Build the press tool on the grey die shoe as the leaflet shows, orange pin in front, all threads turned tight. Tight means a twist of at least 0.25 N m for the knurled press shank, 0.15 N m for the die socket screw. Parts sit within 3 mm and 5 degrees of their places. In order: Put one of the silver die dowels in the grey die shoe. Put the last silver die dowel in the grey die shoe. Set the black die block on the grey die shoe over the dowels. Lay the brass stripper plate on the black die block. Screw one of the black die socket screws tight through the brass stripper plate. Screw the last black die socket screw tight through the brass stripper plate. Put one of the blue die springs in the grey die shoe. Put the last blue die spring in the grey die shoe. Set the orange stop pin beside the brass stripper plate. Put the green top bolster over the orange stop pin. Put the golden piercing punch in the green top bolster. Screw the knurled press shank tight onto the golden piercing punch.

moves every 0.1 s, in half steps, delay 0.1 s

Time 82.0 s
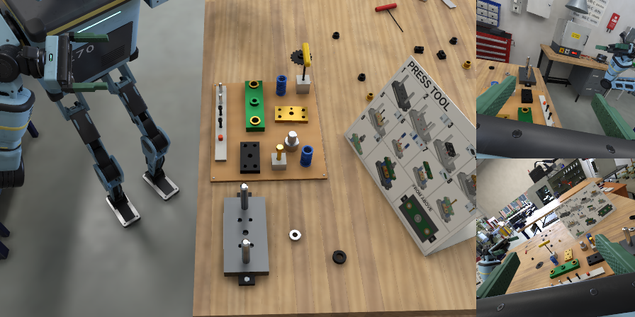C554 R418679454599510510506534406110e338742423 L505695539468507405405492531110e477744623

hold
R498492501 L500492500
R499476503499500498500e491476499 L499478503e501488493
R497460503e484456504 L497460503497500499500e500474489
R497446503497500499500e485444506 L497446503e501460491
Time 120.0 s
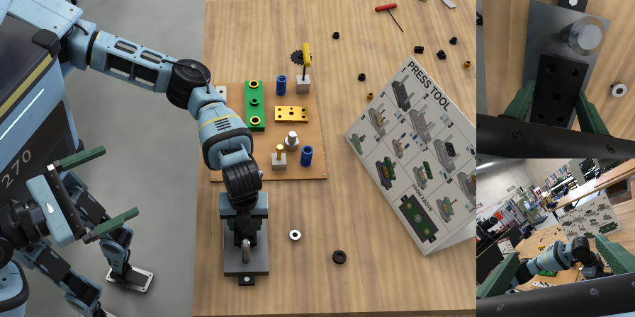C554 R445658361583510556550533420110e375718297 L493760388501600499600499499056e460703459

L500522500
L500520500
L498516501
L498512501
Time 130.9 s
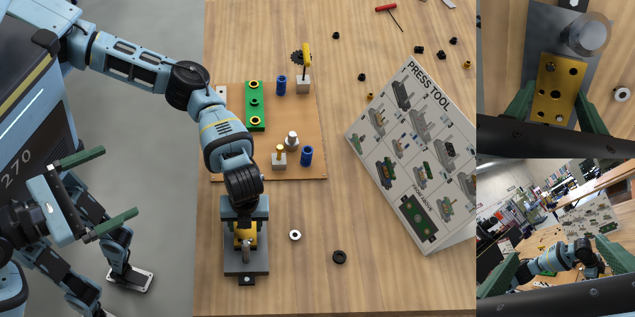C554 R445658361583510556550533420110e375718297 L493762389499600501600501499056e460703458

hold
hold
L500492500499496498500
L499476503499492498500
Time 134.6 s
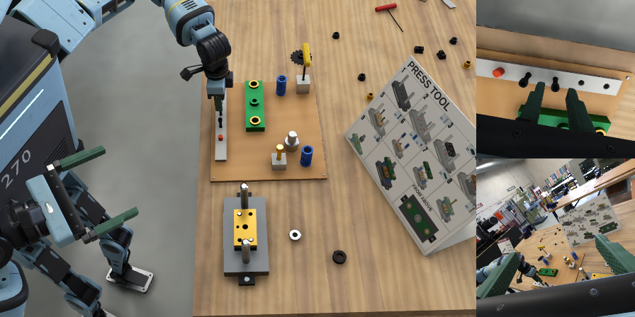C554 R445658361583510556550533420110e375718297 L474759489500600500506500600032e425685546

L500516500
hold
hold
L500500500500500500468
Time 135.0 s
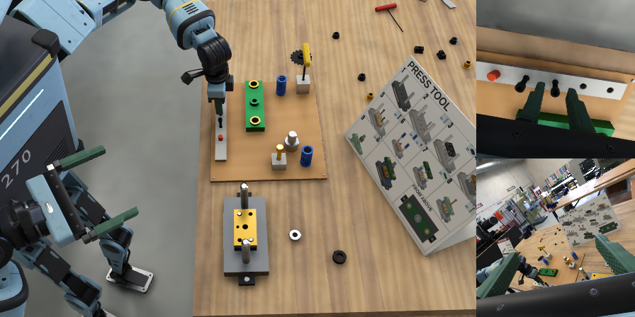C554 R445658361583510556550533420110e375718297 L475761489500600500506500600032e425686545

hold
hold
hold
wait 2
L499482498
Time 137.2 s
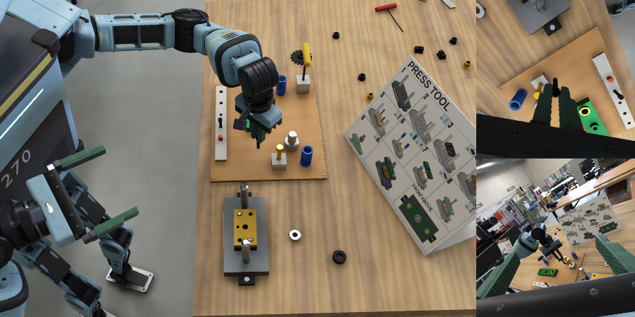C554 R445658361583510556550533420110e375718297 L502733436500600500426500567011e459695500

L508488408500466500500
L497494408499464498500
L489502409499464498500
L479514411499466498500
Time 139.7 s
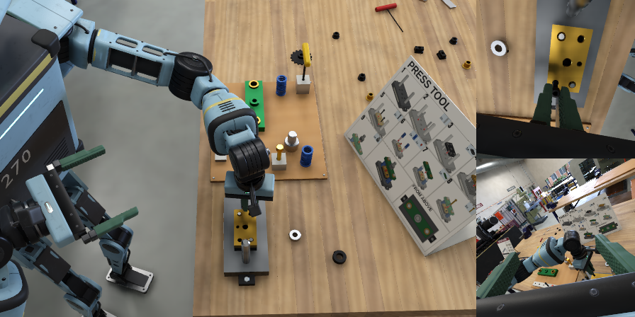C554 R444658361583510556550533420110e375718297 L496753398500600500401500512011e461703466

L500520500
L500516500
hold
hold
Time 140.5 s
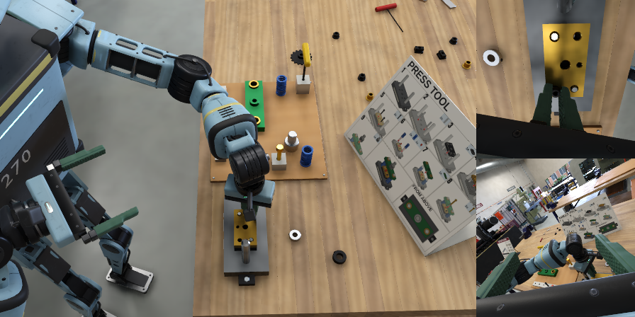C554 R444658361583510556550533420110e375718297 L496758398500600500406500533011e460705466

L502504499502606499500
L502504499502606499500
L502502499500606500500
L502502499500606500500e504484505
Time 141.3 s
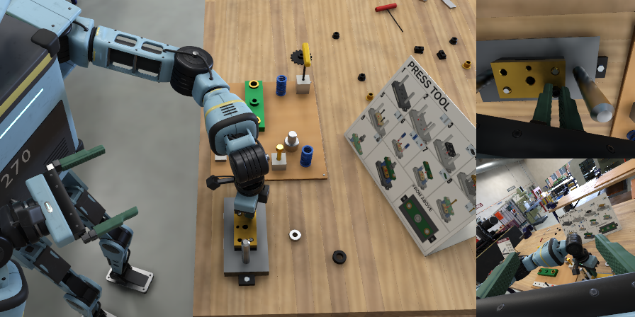C554 R444658361583510556550533420110e375718297 L496758398500600500535500594011e462700467

L502502499502606499500e504486500
L501502497502606499500
L501502497502606499500
L501502497500606500500
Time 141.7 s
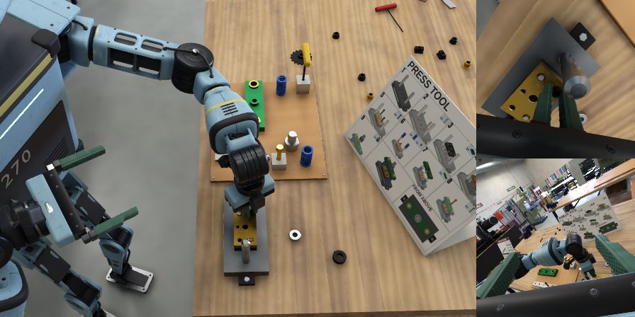C554 R444658361583510556550533420110e375718297 L496758398500600500591500541011e463697467

L501502497500606500500
L501502497500606500500e503488501
L501502497500606500500
L501502497502606499500
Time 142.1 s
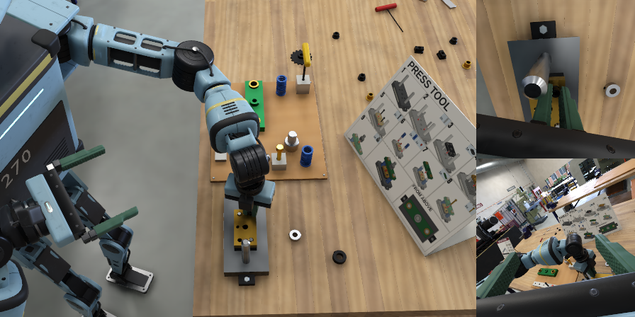C554 R444658361583510556550533420110e375718297 L496758398499600500593500463011e463696467

L501502497502606499500
L501502497500606500500
L501502497500606500500e503488501
L501502497500606500500
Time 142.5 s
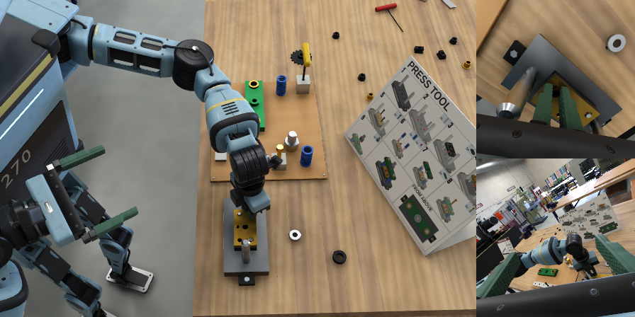C554 R444658361583510556550533420110e375718297 L496758398500600500538500408011e463695467

L501502497500604500500
L501502497502606499500
L501502497502606499500
L501502497500606500500e500490500
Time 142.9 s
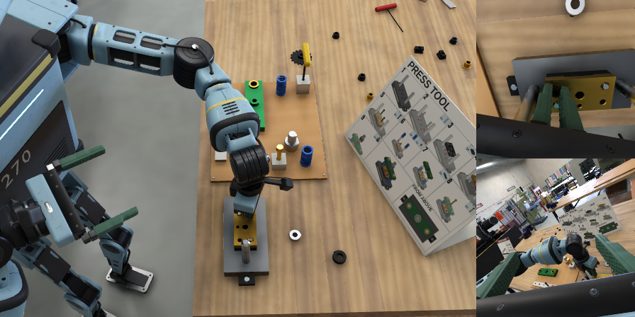C554 R444658361583510556550533420110e375718297 L496758398500600500461500408011e464693467

L501502497500598500500
L501502497500562500500
L501502497499522498500
hold
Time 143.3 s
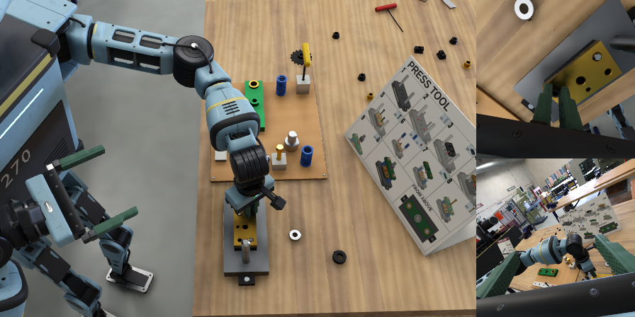C554 R444658361583510556550533420110e375718297 L496758398500600500418500443011e464692467

hold
L500500500
L500500500500500500510
L500500500500500500509
hold
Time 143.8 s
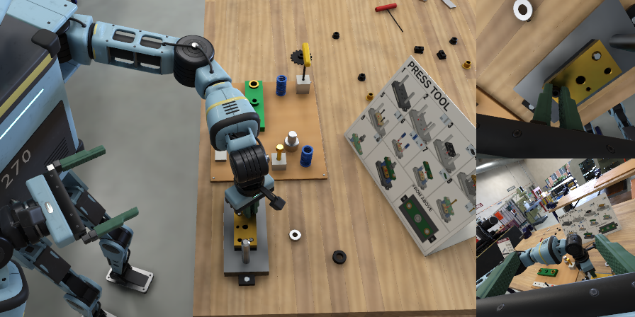C554 R445658361583510556550533420110e375718297 L496758398500600500418500443018e464692467

hold
L500500500500494500500
L500502500500456500500
L500502500498414501500
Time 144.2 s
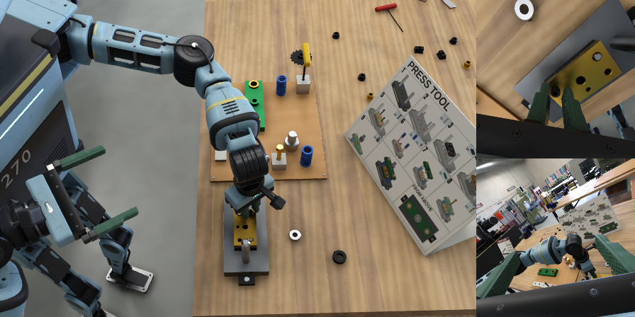C554 R444658361583510556550533420110e375718297 L496758398500600500421500439020e464692467

L500500500498396501500e500502500
L500500500500394500500
L500500500500394500500
L498502501498394501500
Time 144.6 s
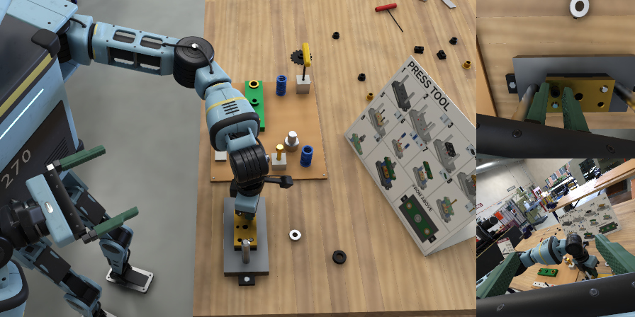C554 R444658361583510556550533420110e375718297 L496758398500600500487500401020e464693467

L500500500498392501500e500504500
L500500500500392500500
L500500500500394500500
L500500500498394501500
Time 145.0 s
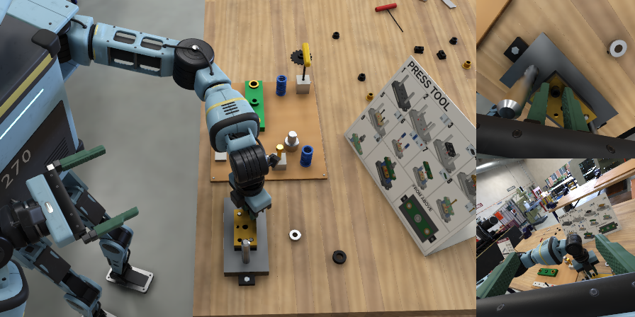C554 R445658361583510556550533420110e375718297 L496758398500600500563500422020e463694467

L500500500498392501500e500504500
L500500500500392500500
L500500500500394500500
L500500500498394501500
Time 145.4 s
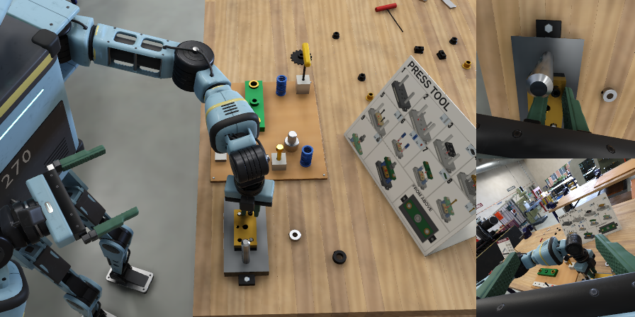C554 R445658361583510556550533420110e375718297 L496758398500600500600500492020e463696467

L500502500498394501500e498506501
L500502500500392500500
L500498500500394500500
L500500500498394501500
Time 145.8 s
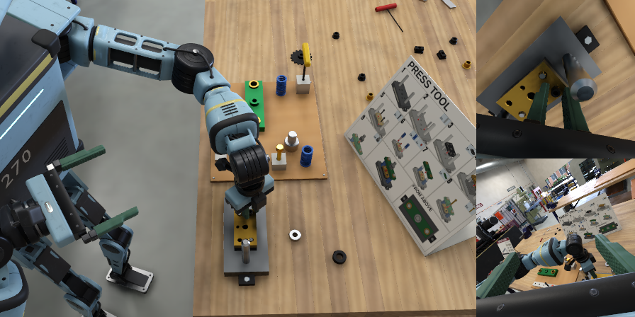C554 R444658361583510556550533420110e375718297 L496758398500600500574500567020e463698467

L500502500497394499500e498508501
L500502500500394500500
L500500500500394500500
L500500500498394501500
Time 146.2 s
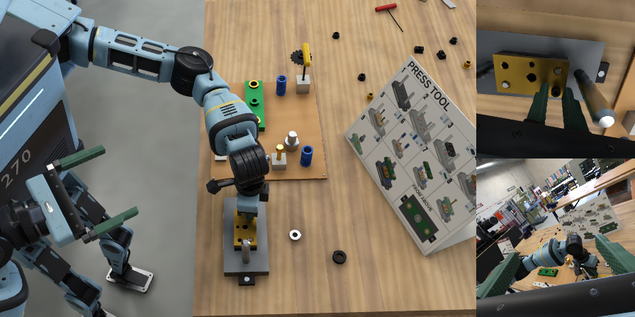C554 R444658361583510556550533420110e375718297 L496758398500600500502500600020e462700467

L498500501498394501500e498508501
L500500500500392500500
L500500500499392498500
L500502500497402499500
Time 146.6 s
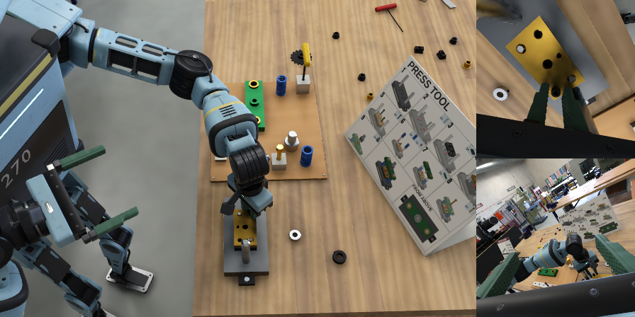C554 R445658361583510556550533420110e375718297 L496758398500600500429500570020e461702466

L500500500500440500500
L500500500500480500500
L500500500500496500500
L500500500500500500480
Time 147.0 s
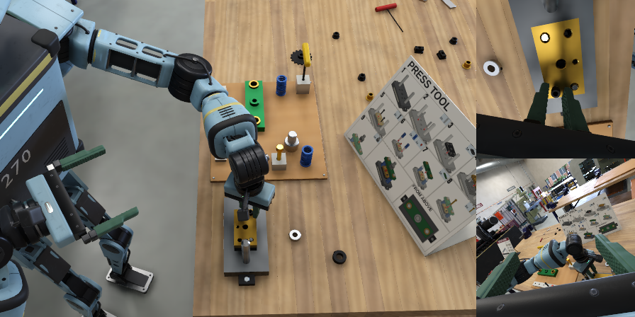C554 R445658361583510556550533420110e375718297 L496758398500600500408500539020e460704466

L500500500
hold
hold
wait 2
L500500500500546500500e505488502
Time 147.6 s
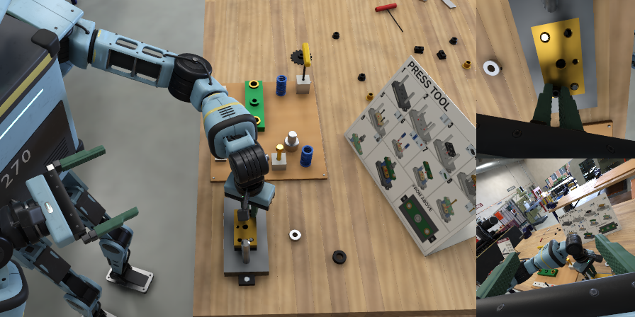C554 R444658361583510556550533420110e375718297 L496758398500600500408500539011e460705466

L500500500500590500500
L500500500502606499500
L500500500502606499500
L500500500503606501500
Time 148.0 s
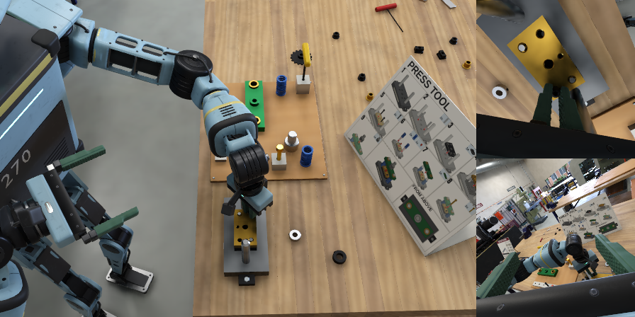C554 R445658361583510556550533420110e375718297 L496758398500600500441500581011e461702467

L500500500503606501500e504484500
L500500500502608499500
L500500500502608499500
L500500500502608499500
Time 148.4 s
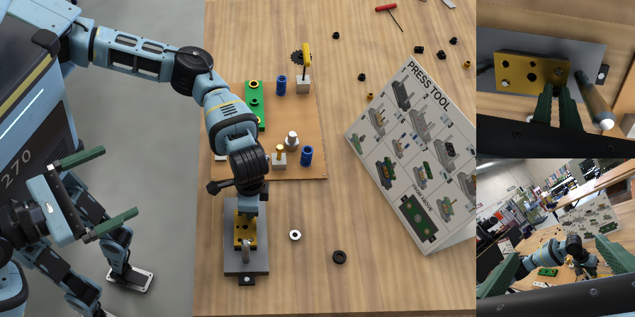C554 R445658361583510556550533420110e375718297 L496758398500600500519500598011e462700467

L500500500502606499500
L500500500502606499500e504484498
L500500500502606499500
L500500500502608499500
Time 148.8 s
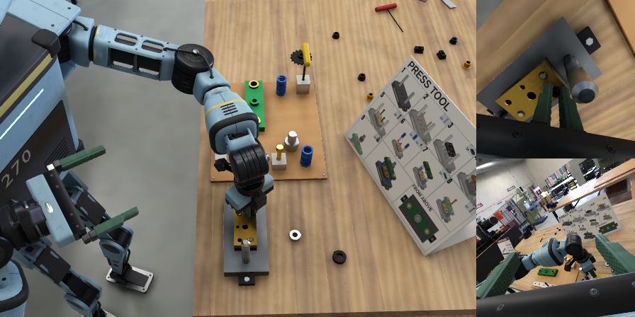C554 R445658361583510556550533420110e375718297 L496758398500600499584500554011e463698468

L500500500504608498500
L500500500502606499500
L500500500502608499500e504488500
L500500500502608499500
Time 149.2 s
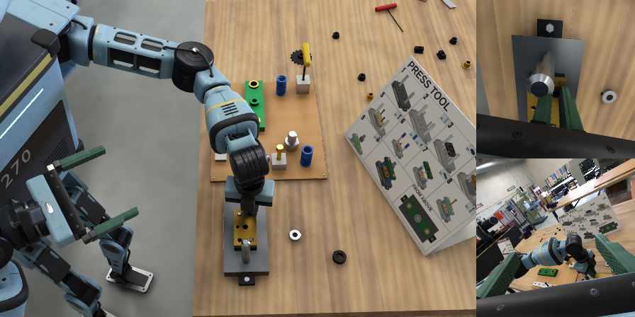C554 R445658361583510556550533420110e375718297 L496758398500600500597500475011e463696467

L500500500502606499500
L500500500500606500500
L500500500500606500500
L500500500502608499500e501488497
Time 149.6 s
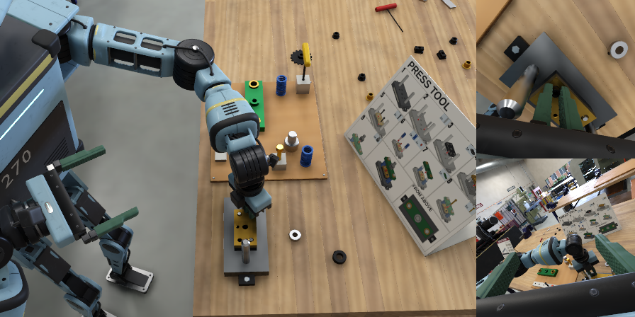C554 R445658361583510556550533420110e375718297 L496758398500600500548500412011e463695467

L500500500502608499500
L500500500502608499500
L500500500502608499500
L500500500502606499500
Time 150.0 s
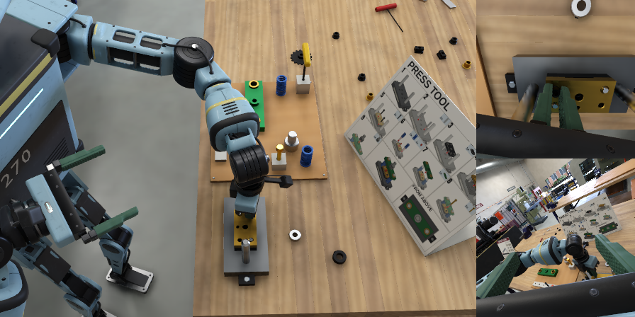C554 R444658361583510556550533420110e375718297 L496758398500600500469500405011e464693467

L500500500502600499500e504490498
L500500500502562499500
L500500500502522499500
hold
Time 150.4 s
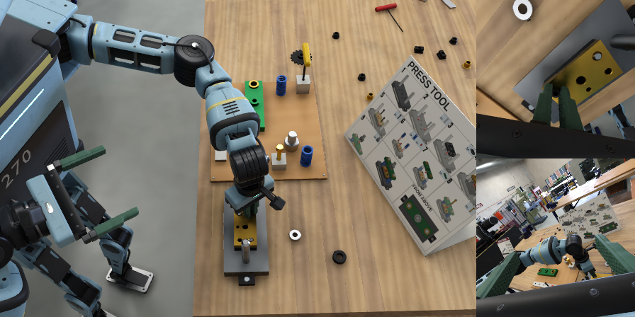C554 R445658361583510556550533420110e375718297 L496758398500600500417500445011e464692467

L500500500500500500500
hold
L500500500500500500510
L500500500500500500509
hold
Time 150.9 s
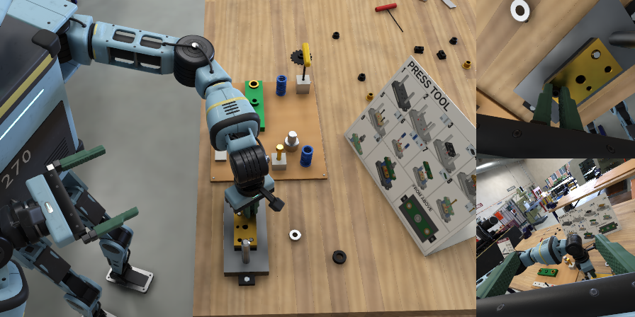C554 R444658361583510556550533420110e375718297 L496758398500600500416500446016e464692467

hold
L500500500500492500500
L500500500500454500500
L500500500500414500500
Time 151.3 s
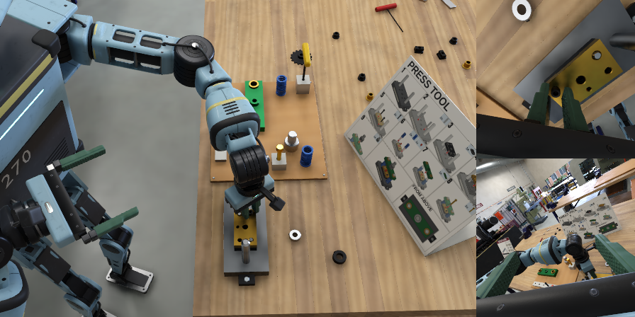C554 R445658361583510556550533420110e375718297 L496758398500600500420500441020e464692467

L499500498498396501500
L500500500497392499500e498502501
L500500500500392500500
L500498500500394500500
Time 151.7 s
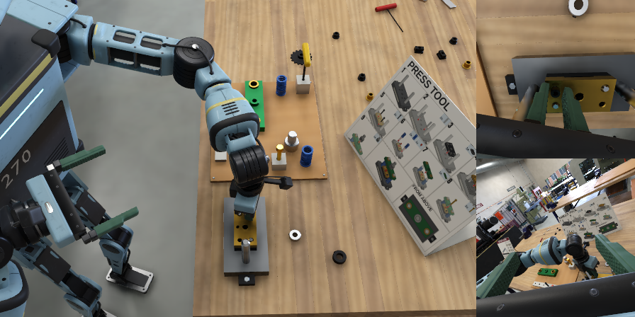C554 R444658361583509556550533420110e375718297 L496758398500600500485500401020e464693467

L498504501498392501500
L500500500497392499500e502504504
L500500500500394500500
L500500500500392500500
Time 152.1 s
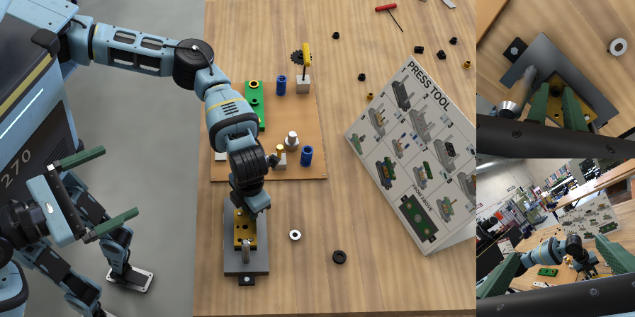C554 R445658361583510556550533420110e375718297 L496758398500600500562500421020e463695468

L500500500498392501500
L500500500498394501500e500502500
L500500500498394501500
L500500500500392500500
